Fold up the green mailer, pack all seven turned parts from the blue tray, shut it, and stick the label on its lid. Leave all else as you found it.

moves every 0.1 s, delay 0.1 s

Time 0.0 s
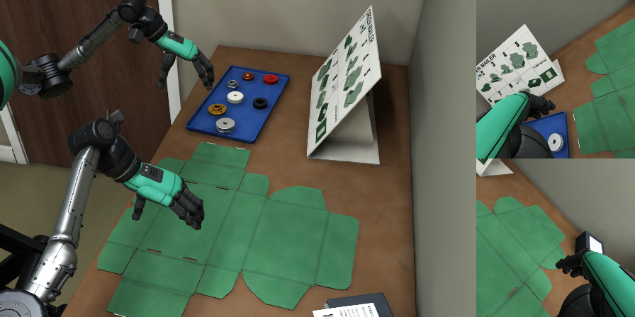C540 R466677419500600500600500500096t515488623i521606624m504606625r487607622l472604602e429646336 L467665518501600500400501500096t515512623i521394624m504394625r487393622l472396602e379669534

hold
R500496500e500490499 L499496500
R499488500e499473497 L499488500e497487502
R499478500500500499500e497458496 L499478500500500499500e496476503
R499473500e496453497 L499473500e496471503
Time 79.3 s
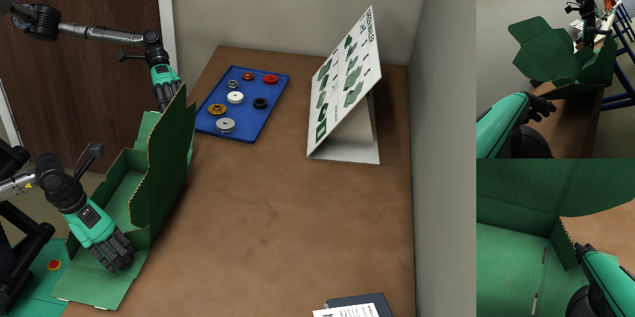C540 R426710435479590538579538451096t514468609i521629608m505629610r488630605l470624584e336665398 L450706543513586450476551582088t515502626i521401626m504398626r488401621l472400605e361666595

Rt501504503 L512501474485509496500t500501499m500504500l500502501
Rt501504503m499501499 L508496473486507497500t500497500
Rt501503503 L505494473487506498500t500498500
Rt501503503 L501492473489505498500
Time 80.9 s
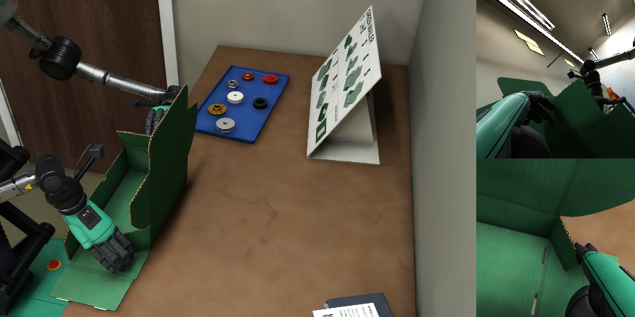C540 R426710434479590538579538451096t515465607i521629608m504629609r488630605l470624584e336666398 L448697497493546411503589546087t515502625i522396620m503404625r488403622l472402606e379672563

Rm500501501 L500506487516508498500i499507505
L502507494517508497500
Rt500503502i501500499 L503508499516508497500
L502506501511506499500
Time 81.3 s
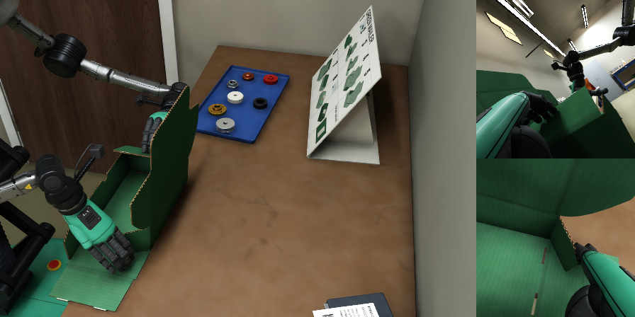C540 R426710434479590538579538451096t516465607i521629608m504629610r488630605l470624584e336666398 L447700493486563424512578562085t515503625i521402625m504402626r488403622l472402606e384668562

Li500502500m501502500
Rm500500499
Lm501503500
Ri500500501 L500502500501500499500t500499500i500504500m500503500r500503500l500501501
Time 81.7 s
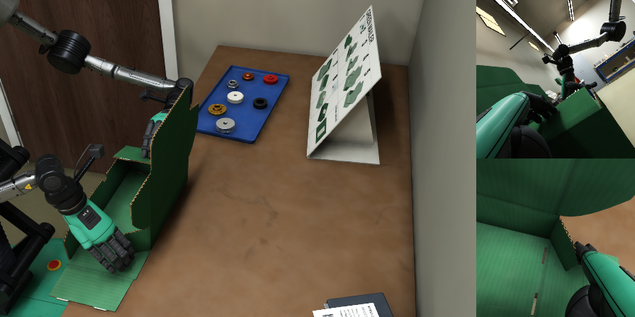C540 R426710434479590538579538451096t516465607i522629607m504630609r488630605l470624584e336666398 L448701493483568429515573566085t515503625i521403625m504402625r488403622l472402606e385666562

L499503498507500498500t500493500i500509500m500508500r500508500l500506503
Rt499503502i499500501 L498505497513500497500t500490500i500513500m499512500r500512500l501511503
L498505496516500496500t500490499i500500501m500499500r500511500l500510502
L498505496516500496500t500502500i500502501m500499500r500503500l500503501
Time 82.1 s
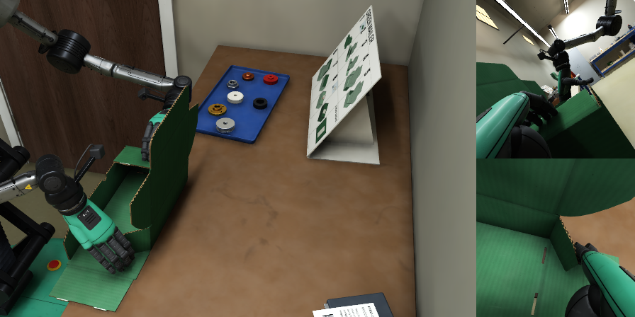C540 R426711434479590538578538451096t515465607i521629608m504630609r488630605l470624584e336666398 L447703493486576437517564575070t515495625i521410625m504408625r488413622l473412609e384667565

L498504497511500498500t500499500i500504500m500501500r500501500l500498500
Lt500497501i500508500m500505500r500501500l500501500
Lt501494500l500502500
Li500506500
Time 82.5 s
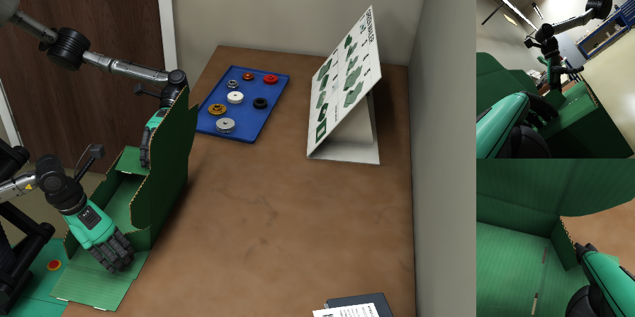C540 R426711435479590538578539451096t515465607i521629608m504630609r488630605l470624584e336666398 L447704492488584447518554582066t515492625i521411626m504409625r487414621l472414609e384667566

Lt500498500m500502500r500501500l500501500
Ri501499501 Lt500497500i500507500m500503500l500502500
L501503500504500499500m500504500r500501500l500503500
L501507500513500497500t500496500
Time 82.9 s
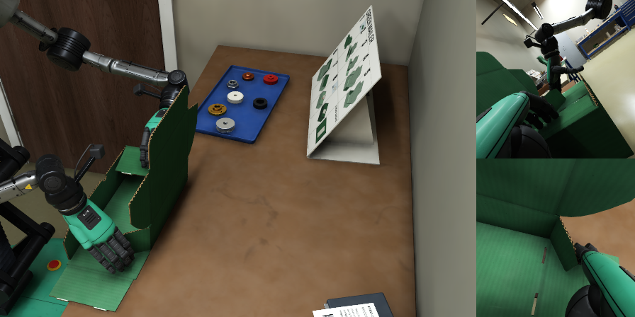C540 R426711435479590538578538451096t515465607i521629608m504630609r488630605l470624584e336666398 L447704492488584447518554582061t515489625i521414626m504412626r487415621l472416609e384667566

L501510500519500496500i500506500m500503500r500501500l500502500
L500511499521500495500t500496499i500507499m500503499l500502500e507491507
Rt500503502i500500499 L500511499522500495500t500496499i500507499m500504499r500501500l500503500
R501500500500500500500 L501500500499500500500t500496499i500507500m500504500l500504500
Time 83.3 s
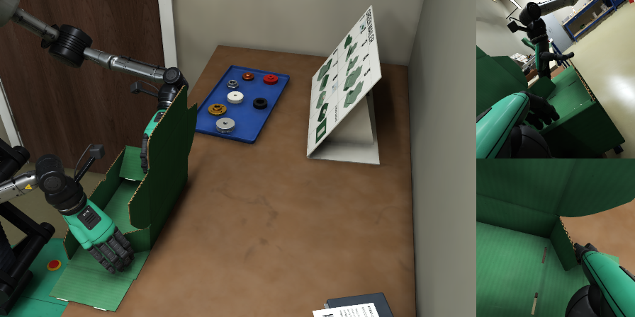C540 R426711435479590538578539451096t515464607i521628609m504630609r488630605l470624584e336666398 L447709493493595471521530593052t515484624i521419625m504416625r487416621l472419609e387663568

Lt500496499i500506500m500504500r500501500l500504500
Rt500502502 Li500506500m500504500l500504500
Lt500496500r500501500l500503500
L500499500t500495500m500502500
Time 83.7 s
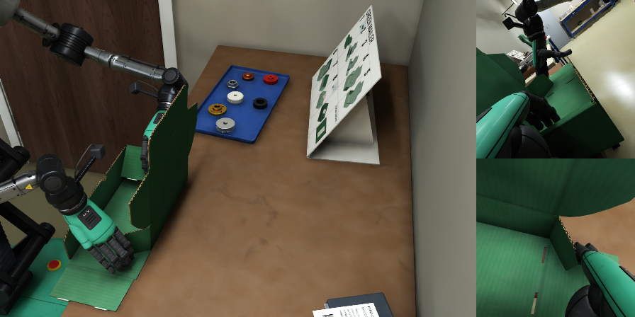C540 R426710435479590538578539451096t515465607i521628608m504630609r488630605l470624584e336666398 L447708493492594466521534592046t515482624i521423625m504421625r487417621l472424609e386664568

Li500505500m500502500r500501500l500502500
R499501500 L499500500503500499500t500494499m500502500
R498501500499499499500 L497502500508500498500t500493499i500505499m500502500l500502500
L497504500514500497500i500505499m500502500r500501500
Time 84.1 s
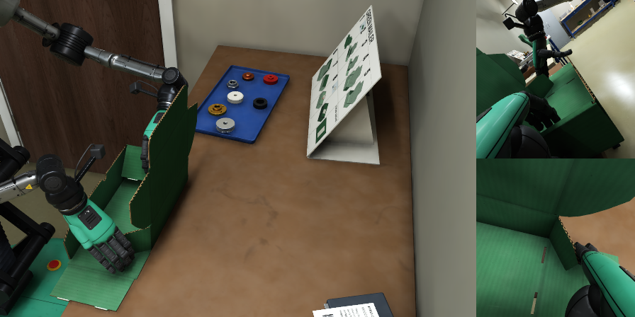C540 R426710435479590538578539451096t515464607i521629608m504630609r488630605l470624584e336666398 L447708493493595469521532593043t515481624i521424626m504422625r488418621l472426609e386664569

L498507499519500496500i500505499m500502500l500502500
L499508498521500496500t501494500i500505500m500502500
L499507497522500495500t501493499i500506500m500502500r500501500
L499507497522500495500t501492499i500506500m500503500l501502500
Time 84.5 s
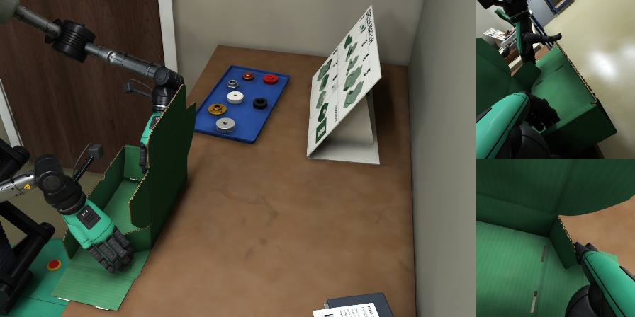C540 R425711435479590537579538452096t515464607i521629608m504630609r488630605l470624584e336666398 L446711493498600495521505598035t515477624i521428625m504425625r488419621l472428609e389661568

L499506497521501495500t501491498i500506499m500504499r500502500l501503500
Ri500500501 L499504498515500497500t501490498i500506499m500504499
Rt499503503 L500502498507500498500t501489498i500505499m500503500r500502500l500502500
Ri500500501 Lt501489498i500504499m500502500r500502500l500502500
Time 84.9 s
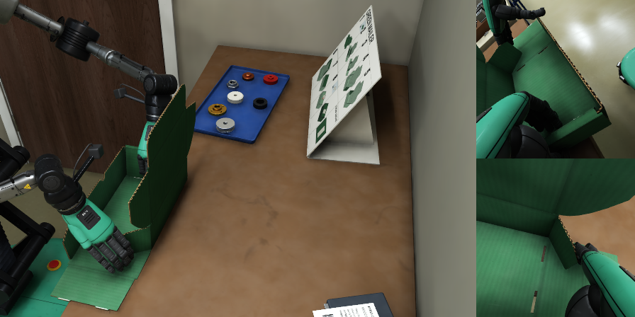C540 R425711435479590537579538452096t515464607i521629608m504630609r488630605l470624584e336666398 L446713494504598520521480596027t515473623i521434624m504429624r488420621l473431609e392658564

Lt501492499i500503500
Rt499503502 Lt501496499i500501500
Lm500499500r500501500l500501500
L499501499500501501500t501487497i500505499m500501500r500502500
Rt500503502 L499501499500502501500t502481495i499508499m500503500r500503500
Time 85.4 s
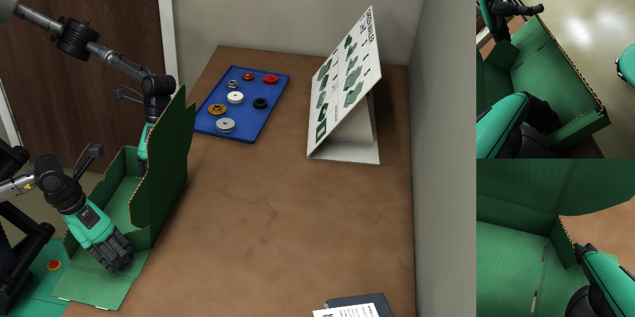C540 R425710435479590538579538452096t515464607i521629608m504630609r488630605l470624584e336666398 L446712494505598521521479596027t516474623i521434625m504430624r488422622l473433609e393658564

L499501498500503500500t502479494i499509498m500504499
Rt500504502i500500499 L498501498500503500500t502479493i500511497m500504499r500503500l500502500
L498501498500503500500t502477493i500512497m500504499r500503500
Lt502476492r500503499
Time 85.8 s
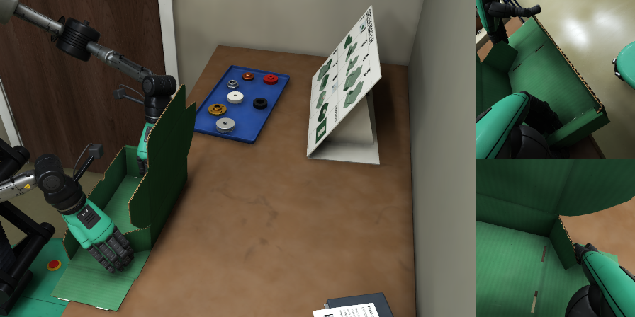C540 R425710435479590537579538452096t515464607i521629608m504630609r488630605l470624584e336666398 L446712494506598521524478595024t516473623i521434625m504433624r488426622l473434609e393658563

L498501498500502500500t502475492i500512497r500503499
Ri500499500 Lt502474491i500513496m500504499r500503500
hold
Rt500503502 Lt502473490i499514496r500502500
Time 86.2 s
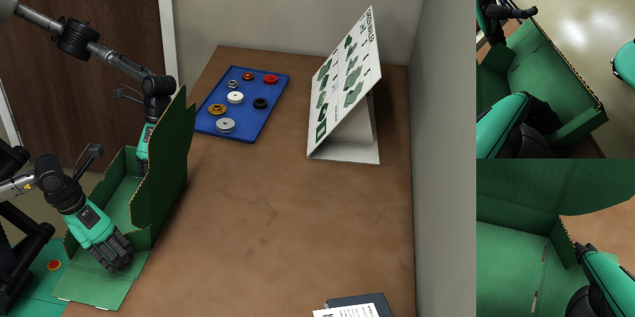C540 R425710435479590538579538452096t515465607i521628607m504630609r488630605l470624584e336665398 L446712494506597521525478594022t516471624i521435625m504434624r488430621l473435609e393658563

Lt502473489r500503500
R500502500i500500501 Lt502470488i499516495m500505499l500503500
Rt501502502 Lt502470488i500516495m500506499r500503500
Rt502502502 L500500499495500502500i500516495r500503499l500503500
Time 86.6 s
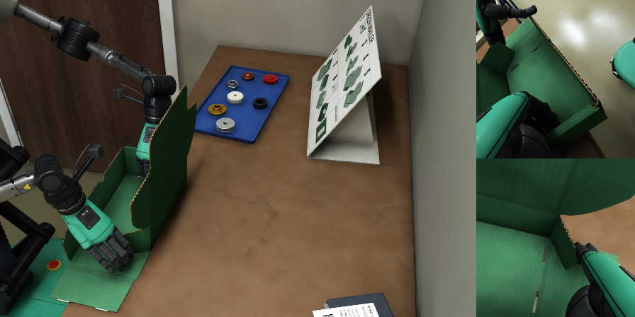C540 R425710434479590538579538452096t513465606i521629608m504630609r488630605l470624584e336665398 L446713494506597522525477594015t516467623i520438624m504437623r488433621l472437609e393658563

L500500501490500504500t503473488i500516494m500505498r500503499l500502500
Rt505503502 L500500503487501504500t503476490i499514495m500504499r500503500l500503500
Rt506503502i501500500 L501500505486501504500m500504499
L501500506486500504500i499516494m500505499l500502500
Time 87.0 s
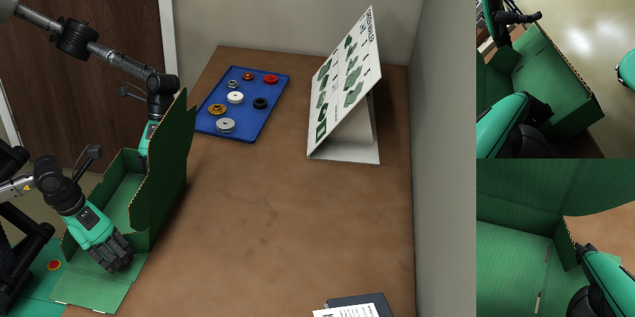C540 R425710434479590538579538452096t512464606i521628608m504630609r488630605l470624584e335665397 L446712495503600509527490596004t515460621i521441624m504440623r488436621l472440609e391659566

Rt506503503 L501500506487500504500i499519493m500507498r500502500l500502500
Rt505503503 L501500504492500502500i499520492m500508497r500502500l501503499
Lr500502500
Lt504478490r500502500
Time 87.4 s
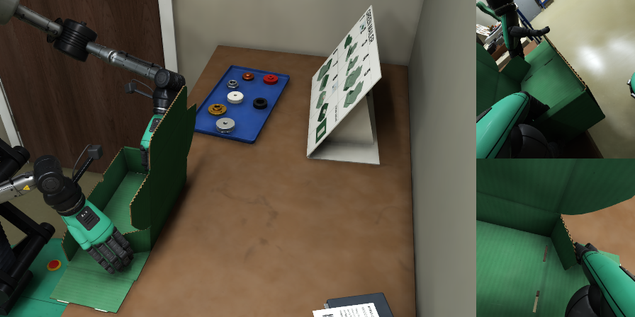C540 R425711434479590538579538452096t516464607i522629608m504630609r488630605l470624584e335665397 L447712496499600495527505596004t515460622i520441625m504441624r488439621l472441609e389661568

Ri500501500
Lm501508496r500502499l500502500
Ri499500500
Rt502502501 L499500500
Rm500499501 L498500501
Lr500501500l500503499
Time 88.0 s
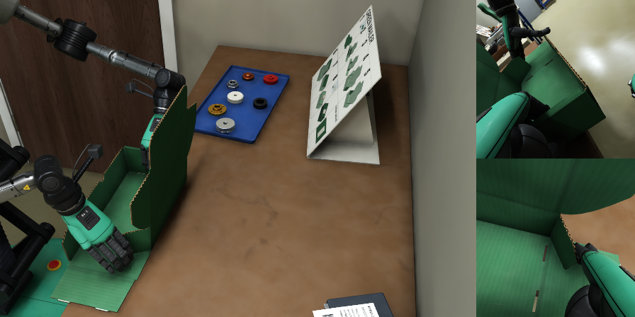C540 R425711434479590538579538452096t516464606i521629608m504630609r488630605l470624584e336665398 L447712496499600495527505596004t515460622i521442625m504441624r488440620l472441610e389661568

Rt502503502
Rt501503502i500499500
hold
R500497501
R499486501i501500500
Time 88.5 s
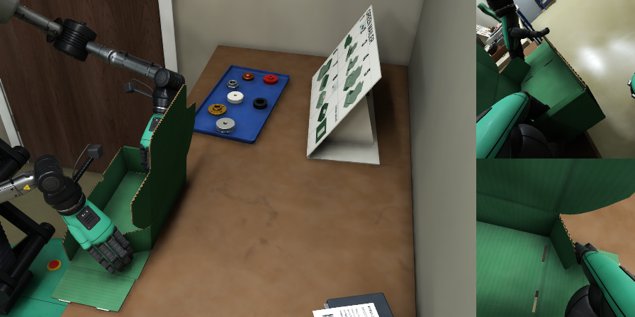C540 R425710434479590538579538452096t516464606i521628608m504629609r488630605l470624584e336665398 L446712496499600495527505596004t515460622i521442625m504441624r488440621l472442609e389661569

R498473501 Lt503478491l501503499
R496463501t500499500m500501499
R495458501t499498499
R495454502
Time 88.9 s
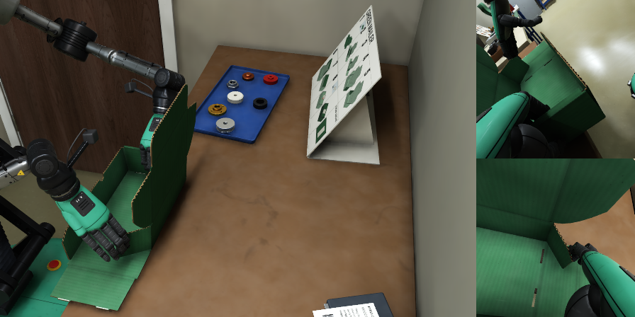C540 R424697435480591537579538452096t516465607i521629608m504629609r488630605l470624584e337663395 L446712497499600495527505596004t515460622i521442625m504441624r488440621l472442609e389661569

R496458501t499499500
R497476501
hold
hold
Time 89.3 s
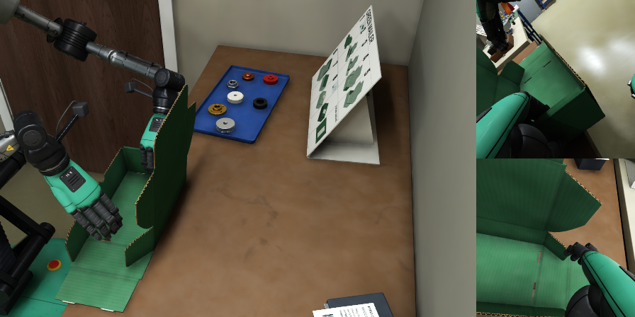C540 R422686435480591537579538452096t515464607i522628608m504630609r488630605l470624584e339661394 L446712496499600495527505596004t515460622i521442625m504441624r488441620l472443609e389661569

Lm501508495r500502500l501501500
hold
R500499500
R499498500
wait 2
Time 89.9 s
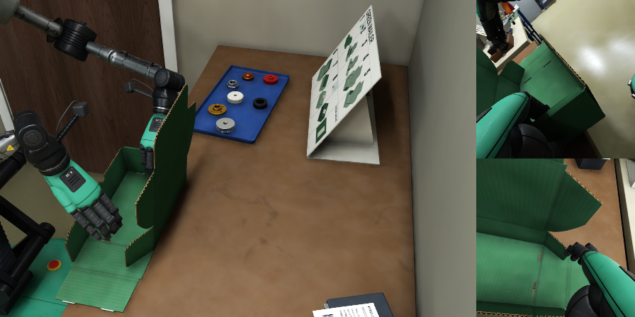C540 R422686435480590537579538452096t515464607i522628608m504630609r488630605l470624584e339660394 L446712496499600495527505596003t516460622i521442625m505442623r488441621l473442609e389661569

Lt502479490r500503499l500502500
hold
R499500501t500502502i500500501m500498502r500497502l501498502
R497500514497492495500t500508506i500494505m500493506r500492506l502494507
R494500531494482489500t500512509i500488509m500488509r500487510l502490510
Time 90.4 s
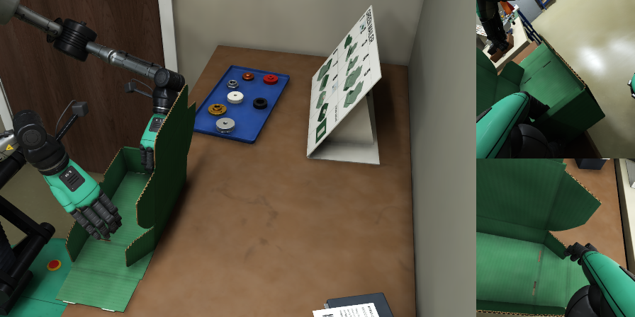C540 R422686437480591535582535454096t515467610i521627609m504627611r488627608l470622587e339661394 L446712496499600495527505596004t516460622i521442625m505442623r487442621l472443610e389661569

R492500543493476485500t500511507i500487509m500488509r500488509l501491509
R491500545493474484500t500507505i500489508m500488508r500488508l501489509
R491501544493474484500t500504503i500490507m500488508r500488507l500489508
R490501543493475484500t500503502i500490506m500488505r500488505l500490507
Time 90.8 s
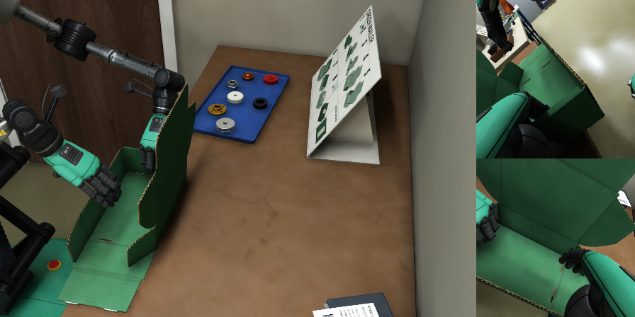C540 R419686454491598519598512484096t515479618i521612621m504611623r488611619l472608600e337663395 L446712496499600495527505596003t516460622i521442625m505442623r487442621l472443610e389661569

R490501544493475485500t500503502i500487505m500488503r500488502l500491506e499502502 Lt502480491i499519491
R490501544493475485500t500505503i500487503m500488501r500489500l501492504e501502503
R493502544494479485500t500508504m500488500r500489500l501494503
R496504544495484486500t500511504i500491500m500489500r500488500
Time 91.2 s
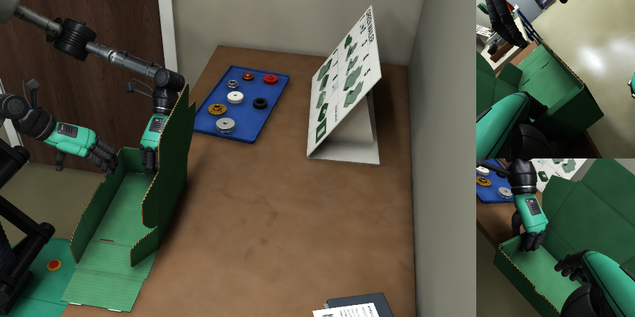C540 R416687471508599508598491518096t515484622i521597626m504595626r488595621l472597606e338664398 L446712496499600495527505596003t515461622i518442625m505442623r487443620l472444609e389661569

R503507546496495488500t500513503i500489500m500488500r500488500
R509511549497507491500t500511501i500489500m500488500r500488500l500494502
R514514552499518492500t500510500i500489500m500488500r500488500l500490503
R518514552500524493500t500511500i500489500m500488500r500488500e521519568 L500500500
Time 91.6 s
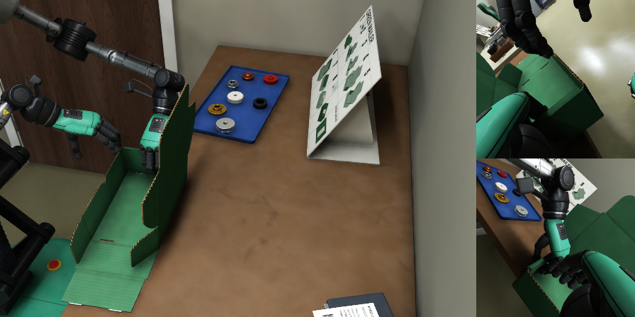C540 R419691491522598503597478513067t515500624i521583626m504580625r488580622l473590608e343673415 L446712496499600495527505596003t515461622i518442625m505442623r487443620l472444609e389661569

R513510537500519495500t500512500i500489500m500489500r500493500l500490501
R506503516t500512500m500495500r500495500l500488500
Rt500511500i500494500m500497500r500497500l500489500
R500500498501501500500t500511500i500496500l500496500
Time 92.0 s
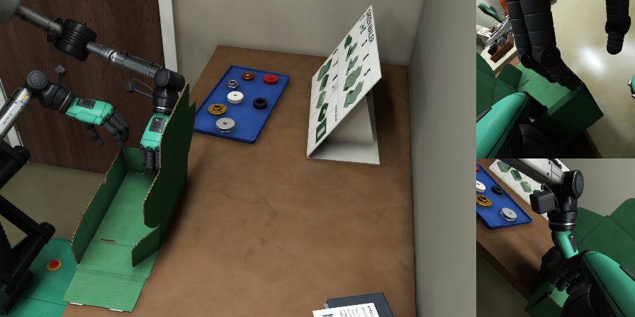C540 R423694500526597498596474498042t515514625i521572626m504571626r488571622l473576609e347675428 L446712497499600495527505596003t515461622i518442625m505442623r487443620l472444609e389661569

Rt500501500m500498500l500496500
Rt501510498i499493498m500496499
R501500500t500504500i500499500m499500500 Lt502482493i502518492m499507497
R506504499500497500500t500505500i500501500m500501500 Lt502485495i502516494m499506498
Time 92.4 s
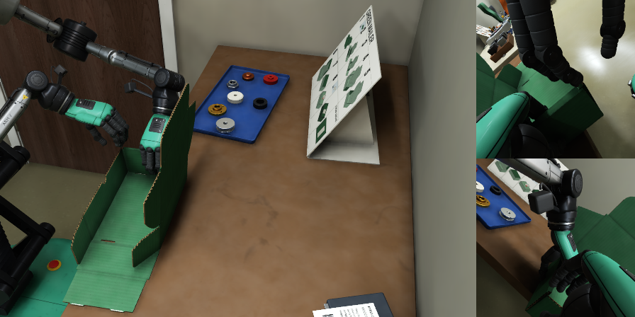C540 R423694500526597499597474497029t516523624i521566625m504568625r488570622l472572609e347675428 L446712496499600495527505596004t515461622i519442625m505442623r487443620l473444609e389661569

R512509498500494500500t500506500i500499500m500499500 Lt501487496i501515494m500505498
R512512498500495500500t500501500i500502500m500501500 Lt501488496i500514495m500504498
R507512499500497500500 Li500513495r501500500
R502510500i500502500 Lt501488496i500512495
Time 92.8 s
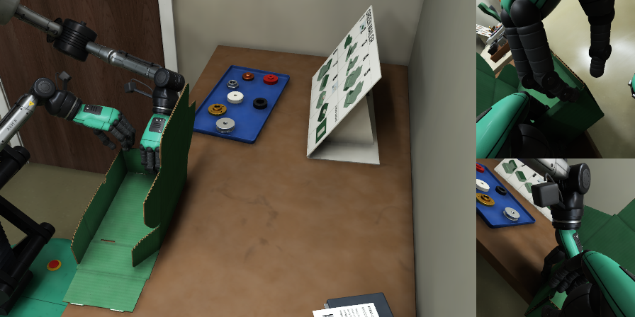C540 R427698500526596501596474503028t515525624i521569625m504568624r488570622l472572609e348675426 L446712496499600495526505596004t516462623i521442625m504443623r488443620l473444609e389661569

R500510499 Lt500489496m501503498
R500512500
R500513499 L500502500t500490497i499511496r499500500
R500515499
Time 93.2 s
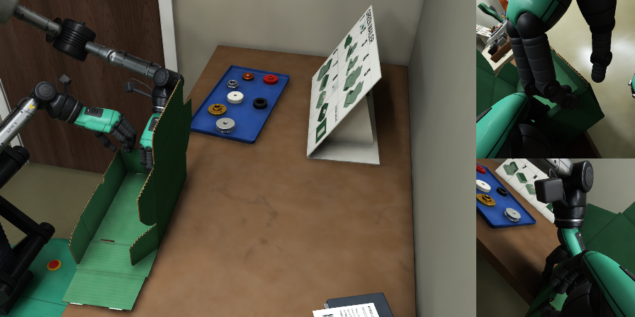C540 R427699500528596501596472503027t515525624i521569625m504564621r488570622l472572609e347675426 L446712496499600495526505596004t516462623i521442625m504443622r488443620l473444609e389661569

R500516499m500506504 L501503500
R501515498m500508505 L502504500m500502499l500499500
Rm500511507 Lm500502500
Rm500513508 L503505500t500489496i500510496
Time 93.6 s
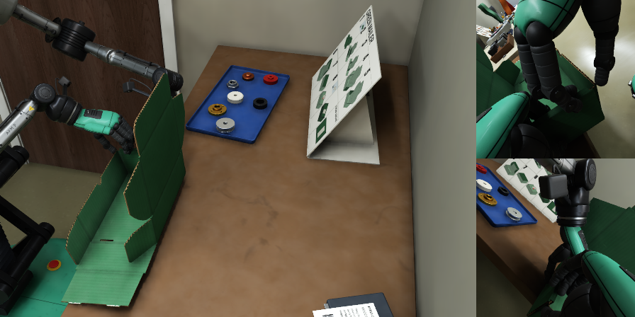C540 R427700500528596501596472503026t515524624i521569625m505561619r488570622l472572609e346675426 L445712496499600495527505596005t516462623i521443625m504443622r487443620l473444609e389661569

Rm500514509
Rm499516509
Rm499517510
R502512498m499519510 Lt500488496i499511496m500503499l500501500
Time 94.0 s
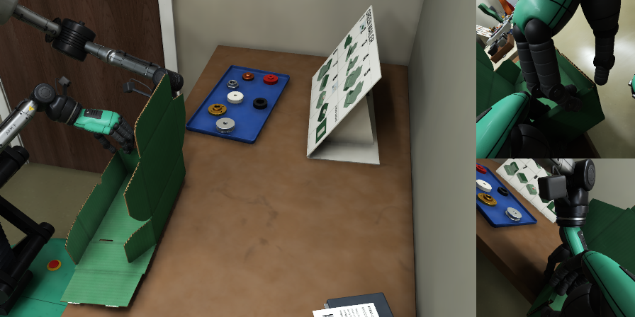C540 R427700500528596501596472503026t515524624i521569625m504562620r488570622l472572609e347675426 L446712496499600495526505596005t516462623i521443625m504443623r487443620l473443609e389661569

R501503497 Lt501478490i499516493m500505497r501502500
R499491495m499519509 L502503501t502476489i499517492m500506497
R497484484500500504500m499520507e502495486 Lt502475489i499518492m500507497l500502499
R494481472500499504500m499510502e498492475 Lr500503499
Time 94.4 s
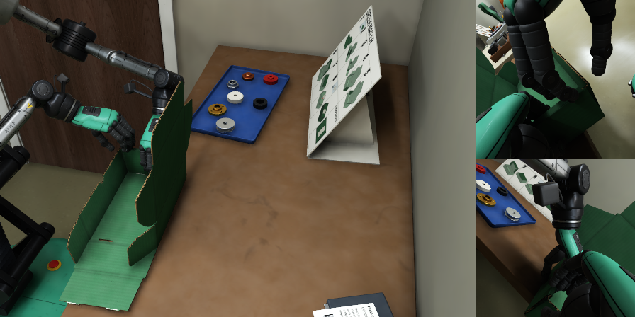C540 R426696498526597501597474503035t515524624i521569625m504581629r488570622l472572609e347675424 L446713496498600495526505596004t516462623i522443625m504443623r488443621l472444609e389661569

R490481459500498504500m500493498e491491465
R488485450500498505500m501487496e485489459 Li497517493
R489488445500498506500 L500500499
R491489445500498506500m500495498
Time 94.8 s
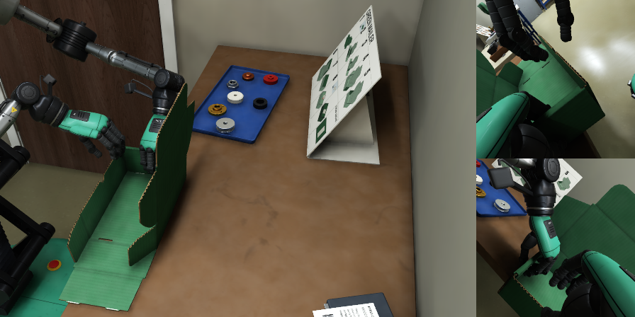C540 R422689479520598501598480506031t515524624i521569625m504571626r488570622l472572609e342670408 L446713497498600495527505596004t516462623i521443625m504443623r488444621l472445609e389661569

R492492445499499506500
R493495444499501506500 Li499518492l501500500
R495500444500503505500
R497504444500504505500e475478468
